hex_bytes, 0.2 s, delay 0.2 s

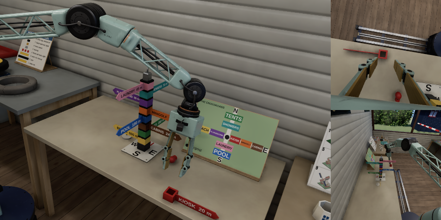R 95 708 905, -14 98 -17, -86 -3 51, 66. Camera 839, 4 44 90, 100 -8 0

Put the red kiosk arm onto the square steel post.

7F77DA8928107F37EFA05
